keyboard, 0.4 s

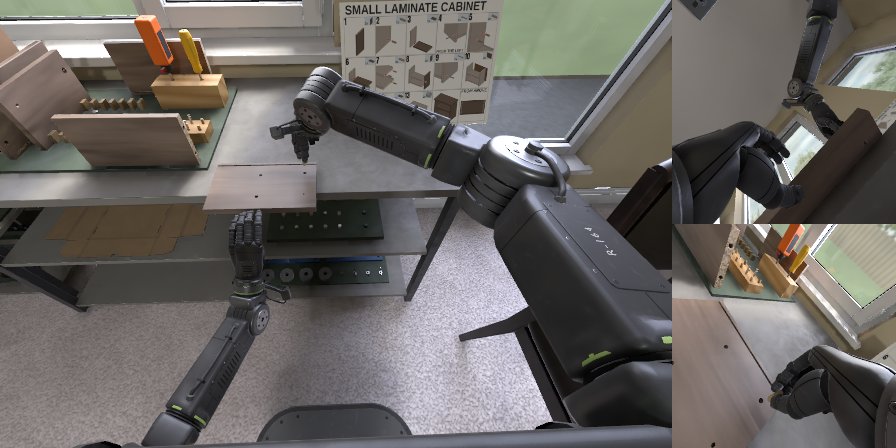R -72 408 511, -1 100 -1, -37 1 93, 2, tips 13 31 105, 20 46 106, 5 46 105, -8 34 54, -18 33 48. L -166 474 375, -4 -15 99, -13 98 14, 37, tips 12 -15 105, 18 -64 105, 3 -64 105, -10 -64 102, -23 -66 91. Base. Head -2 52. Camera 1221, 0 79 61, 100 0 0

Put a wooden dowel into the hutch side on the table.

R> a1 f7 w1 x2 L> x1
